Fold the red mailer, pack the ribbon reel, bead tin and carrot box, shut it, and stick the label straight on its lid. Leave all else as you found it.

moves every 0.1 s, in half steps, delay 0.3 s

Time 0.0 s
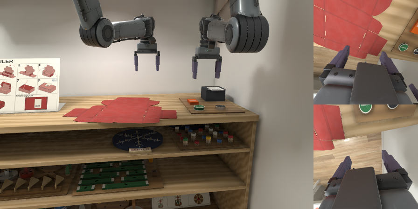C514 R557531504500600500599500516094e564489415 L490526539500600500599500516094e451485459

hold
B501504498
B505516493
B509531487
B513543482
B516550478
B517552477
B515549478
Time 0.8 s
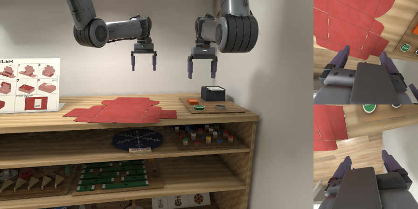C514 R550531504500600500599500513094e556489414 L484526540500600500599500513094e445485461

B512541482
B508528488
B504512495
hold
hold
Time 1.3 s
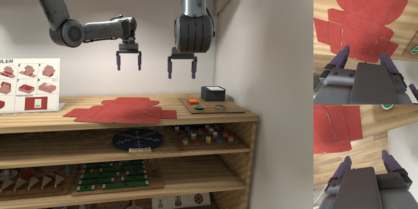C514 R529531504500600500600500505094e528489414 L466526546500600500600500505094e421485470

hold
hold
hold
R488506505 L489506491500500500460
R469514512502502500500 L471514480500502500460
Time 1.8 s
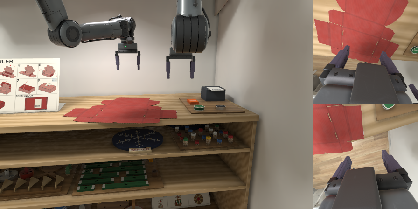C514 R528531504500600500600500505094e525489414 L466526546500600500600500505094e418485471

R446524523504502500500 L448526465500502502460
R428532530506504500500 L431536454500504504500
R416536535506504500500 L421540447
R410540536506504500500 L417542443500504502460
R407540538508504501500 L415542443500504502460
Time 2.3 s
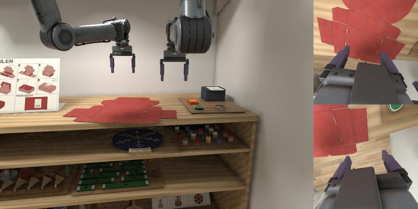C514 R520535508500600502600500504094e528490416 L457530541499600500600501504090e413488466

R407540538508506501500 L417542443500504504460
R409540540506506502500 L417542443500504504460
R409540540506504502500 L415542443500504504500
R408540536508504502500 L415542443
R416544535508504501500 L417544443500504502500
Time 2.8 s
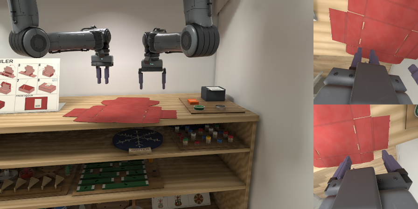C514 R495546518501600508600499499094e535493431 L435542525497600500600503500018e398494447

R436552528 L419544445500504504500
R455558519504502500500 L423546447500504504500
R475552508 L439556456
R494538502 L458562469500502502500
R500520500 L481554487
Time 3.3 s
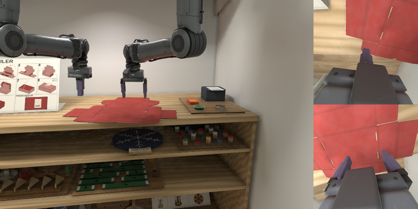C514 R474559527501599513600499495094e529494448 L412554510494600501600506496000e391493425

L492540496
L500520500
L500506500
hold
hold
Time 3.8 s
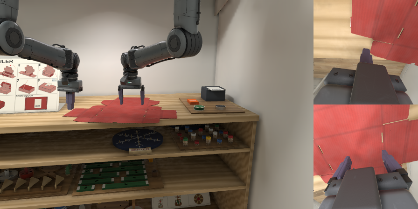C514 R472566528501599514600500495094e526494450 L404567504493600501600507495000e394491417

R502524500 L502532498
R504550498 L504562498
R504554498 L506560496
R500546500 L504540500
R500536500 L500520500
R500524500 L500508500500500500500
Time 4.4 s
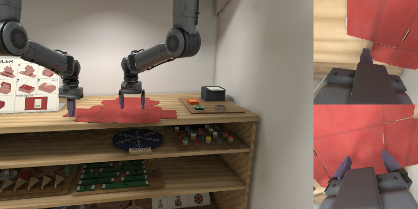C514 R472573527501599514600499495094e525494450 L404576503493600500600507495000e396492418

R502520500
hold
hold
hold
Le484500503
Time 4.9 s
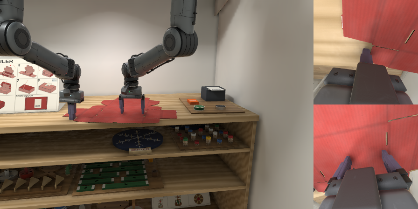C514 R472578527501599513600500495094e522494451 L405579503493600500600507495000e397492419

R502520500 Le470500504
Le468500506
Le467498510
L500506500e471498510
L500504500e484500505
L504502500e494500504
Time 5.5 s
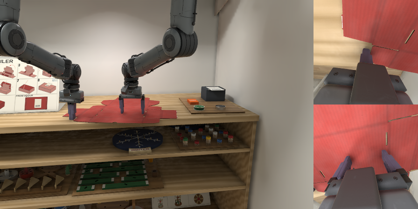C514 R472578527501599513600500495094e522494451 L405579503493600500600507495000e393492420

L516502499e496500504
L522502497500502500500
L518502497
L514496497
L514482497
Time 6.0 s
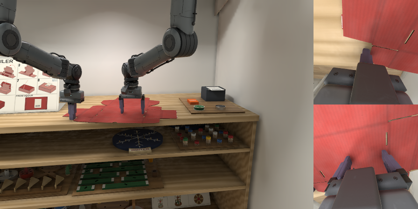C514 R472578527501599513600500495094e522494451 L405579503493600500600507495000e389492421

L520464497499500492500
R502520498502502500500 L528454498499500484500
L542448499499502478500
L560448496500502472500
L578458495500500470500
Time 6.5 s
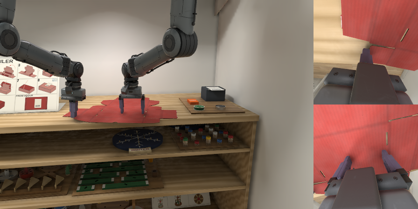C514 R472578527501599513600500495094e522494451 L407575503493600500600507495000e390492420

L593482494498500472500
L582500495497500480500
R504520498 L576522495500500496500
L566544496501500510500
L544562495501500518500
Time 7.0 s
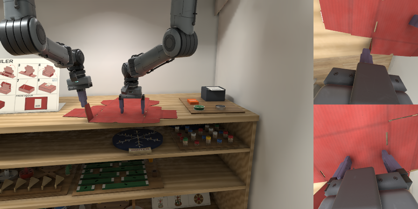C514 R472578528501599513600500495094e522494451 L423563503516599499599484495000e414490415

L524558498501500518500
L506532496
L500504500500500502500
L498486506
L497472520
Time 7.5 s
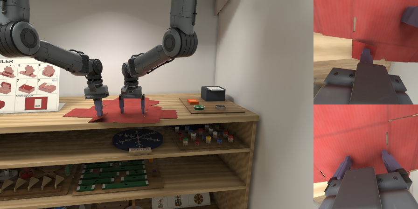C514 R472578528501599513600500495094e522494451 L438575502508600499600492494000e401493422

L492458538
L484456557
L477464575500500502500
L469478586500500504500
L458492588501500508500
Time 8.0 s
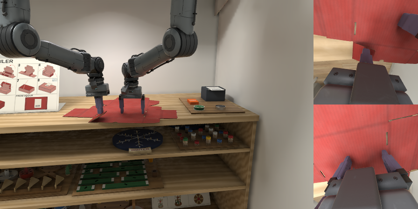C514 R472578528501599513600500495094e522494451 L437570506507600499600493494000e402493424

L451504585501500512500
L443514585501500516500
L443518585501500518500
L441518582501500518500
L443518581501500518500
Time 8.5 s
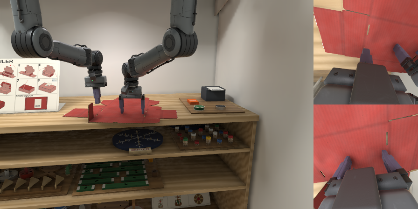C514 R472578528501599513600500495094e522494451 L428566529501600500600499494000e403494443

L445516577501500518500
L452514565503500514500
L467510546501500510500
L480506525500500506500
L493502512
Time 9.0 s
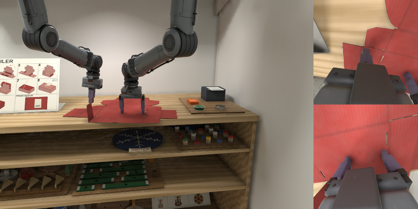C514 R472578528501599513600500495094e522494451 L412570551484599500599516494000e398489468

hold
hold
L500500498
hold
hold
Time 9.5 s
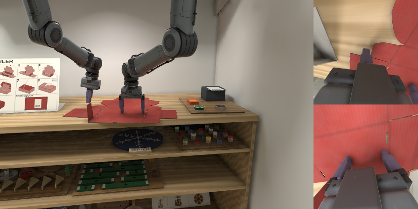C514 R472578528501599513600500495094e522494451 L407572558480598501598520495000e398485476

L500502496
hold
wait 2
L500520498
L502536496502498500500
L502532498
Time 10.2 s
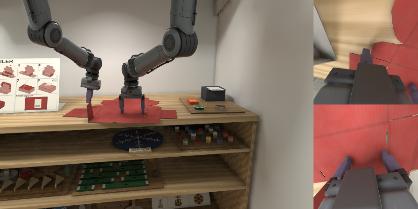C514 R472578528501599513600500495094e522494451 L407572558480598501598520495000e398485476

L502518500
L512508499
L522502497
L520502497
L514500497
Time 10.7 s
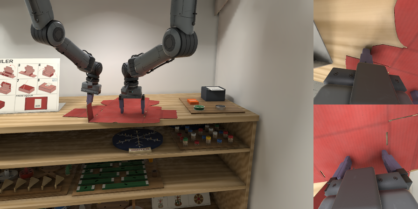C514 R472578528501599513600500495094e522494451 L408578558479598501598521496000e400484478

L514488497
L516470497498500496500
L524458498499500488500
L538452496499502480500
L557450494498502474500
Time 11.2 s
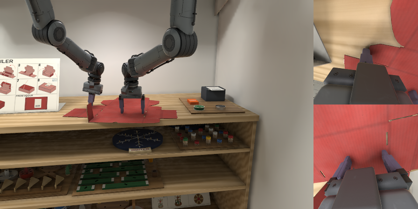C514 R472578528501599513600500495094e522494451 L410577558478598501598522496000e400484478

L573454493498500470500
L587476489498500470500
L593502490498500476500
L587530491499500490500
L570538498502498504500
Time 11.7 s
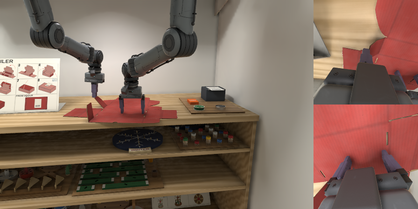C514 R472578528501599513600500495094e522494451 L418563558495600501600505495000e403487471

L554556495501500516500
L532562496501500520500
L510540499501500512500
L500514498
hold
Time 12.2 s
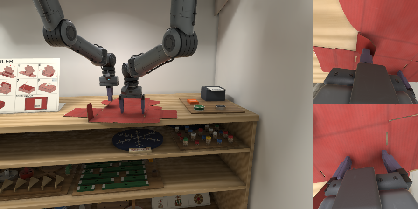C514 R472578528501599513600500495094e522494451 L440571556499600500600501495000e413484476

L500502498500500500500
hold
hold
R504508498 L498488494500508500500
R506494498502500500460 L499474490500518498500
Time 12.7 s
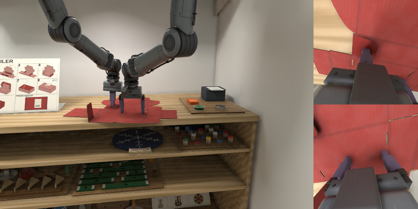C514 R472578528501599513600500495094e522494451 L441576556493600500600507495000e415482480

R518478507500500498460 L501464482500526498500
R533466520498500498460 L505458478500534496540
R552472533496500498500 L510466471500538496540
R568488540494500498500 L514482461500538496540
R579496547492502498460 L521494455500538496540
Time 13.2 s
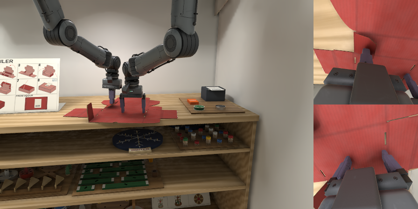C514 R474576528501599513600499495094e523494451 L441571554494600502598506483000e412485474

R581500551490502495460 L523498453500538496540
R581502551492500496460 L525500453500538496540
R581502549492500496460 L523502453500538496540
R579502545492500498460 L523502455500536496540
R569502544494500498500 L520502461500536496533e487506477
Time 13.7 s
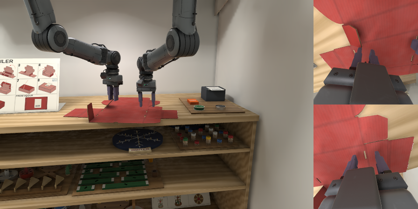C514 R492572540504600507600497494054e525494455 L446565544499600504586503449032e407490463

R550502531494500498500 L512508473500538496500e487502489
R531500520496500498500 L505514484500538496500
R515500509 L503516490500538494500
L502516492500538494500
L501518492500536496500
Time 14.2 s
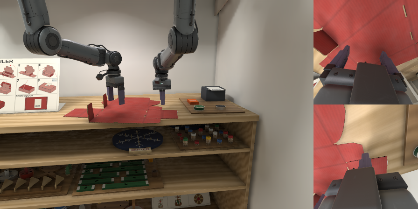C514 R511572551506600500600494495000e526491466 L451566533504600504563501422094e404492455

L500518494502536496500
L500516494502538496500
L500516494500538496500
L500516494500536496500
L500518494500534496500
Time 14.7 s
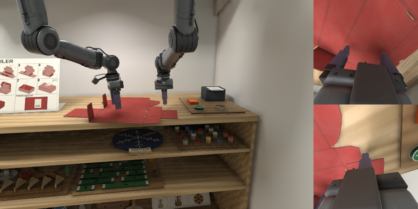C514 R513572552507600499600493494000e527491468 L452571530509600503531500405094e402492457

L498524494500528496500
L500528496500518498500
L500526498500508498500
L502520500
L500520498500500500500
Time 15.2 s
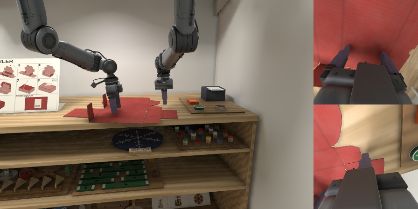C514 R513572552507600500600493494000e527491468 L452576529513599499499500400094e399491462

hold
hold
hold
hold
hold
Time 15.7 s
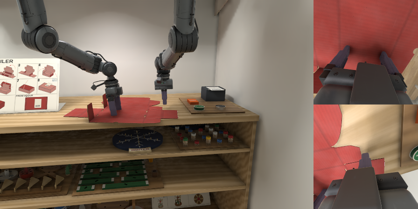C514 R513573552507600499600493494000e527491468 L452578529513599499495500400094e399490463

R504498500
hold
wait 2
R502520502
R504536502
R502530500
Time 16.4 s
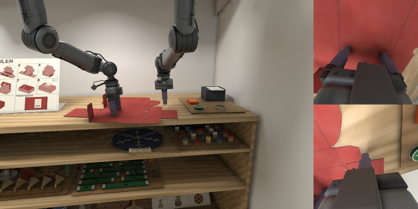C514 R514572552507600499600493494000e527491468 L452578529513599499495500400094e399490463

R498518500
R488508501
R482502503
R484502501
R490498499
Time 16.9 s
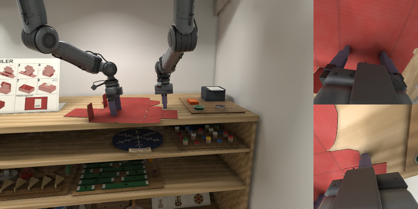C514 R513579552507600499600493494000e526490470 L452578529513599499495500400094e399490463

R490486499
R486470499500498504500
R478456501501498512500
R466450502501498520500
R446448501500500526500
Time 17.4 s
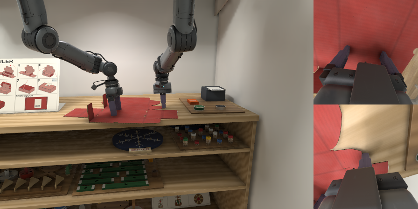C514 R512577553507600499600493494000e526490471 L452578529513599499495500400094e399490463

R430452502502500528500
R416474501502498528500
R416496501500500524500
R422518503499500510500 L500520496500502498500
R428538503500500494500
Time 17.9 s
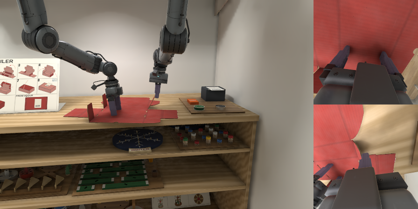C514 R500563554488599501599512495000e517491465 L452578529513599499495500400094e399490463

R448556503499500484500
R472562500499500480500
R492540501501502486500
R500512498
R502490492500500500500
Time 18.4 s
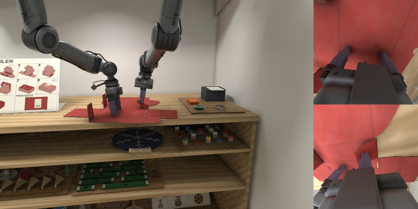C514 R481573554489599500599511495000e511489471 L452578529513599499495500400094e399490463

R503476484
R506462466
R513454447
R523464427
R531476416498500498500
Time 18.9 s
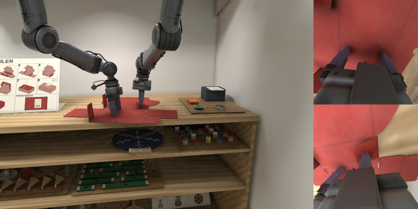C514 R481572552493600501600507494000e511489471 L452578529513599499495500400094e399490463

R542490410498500496500
R550502413500500494500
R556512413499500492500
R557518415499500492500
R559520418499500492500
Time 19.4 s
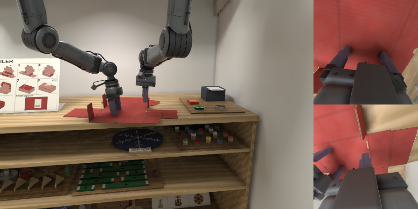C514 R489565531495600501600505494000e518494448 L452578529513599499495500400094e399490463

R559520418499500490500
R557518421499500490500
R551516429501500492500
R537512448500500494500
R524508467
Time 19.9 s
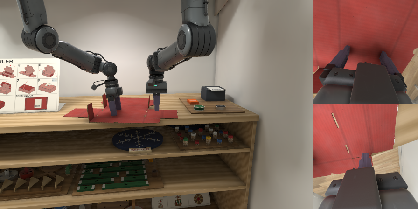C514 R504570508503600500600497495000e532492428 L452578529513599499495500400094e399490463

R513504485
hold
hold
hold
R500520500
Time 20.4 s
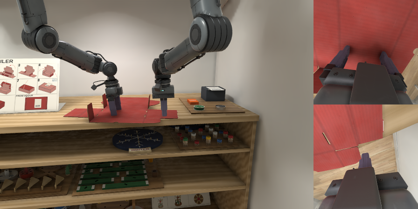C514 R512572498506600500600494495000e540489418 L452578529513599499495500400094e399490463

R500538502500498498500
R498534502
R498518502
R488508499
R482502501
R486500501
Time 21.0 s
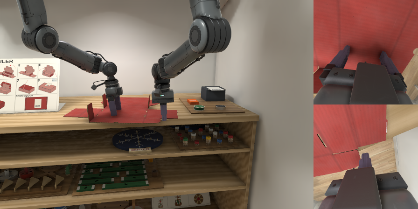C514 R511578498507600500600493495000e540490421 L452578529513599499495500400094e399490463

R494496502
R492484501500500502500
R488468501500500506500
R478456503501500512500
R468450502501500520500
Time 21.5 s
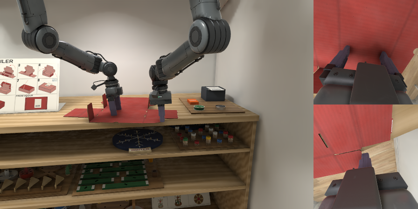C514 R509579498508600500600492495000e540490422 L452578529513599499495500400094e399490463

R450446503502500526500
R432450504502500528500
R418472505502498528500
R416496503502500524500
R422518503501500508500
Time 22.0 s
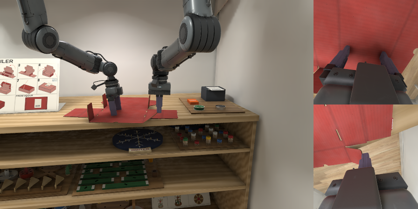C514 R504567498496600500600504495000e529489414 L452578529513599499495500400094e399490463

R428538503498500494500
R452556501499500484500
R470562498499500480500
R490542497499500486500
R500514500
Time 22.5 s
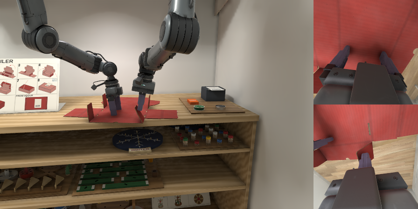C514 R482568500483599501599517496000e520490417 L452578529513599499495500400094e399490463

hold
hold
hold
R501482490 L508496495500502496500
R499466480502498500500 L520476493501502492500
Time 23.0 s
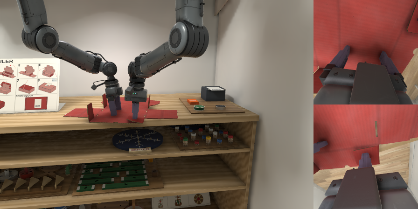C514 R478576500493600500600507496000e526492426 L452578529513599499495500400094e399490463

R500464474502488498500 L556470496499500484500
R501472478502478498500 L588478498498500474500
R503482482504470498500 L608488497498500470500
R499492484506466498500 L605498495500498470500
R499498486506464498500 L574516497499498478500
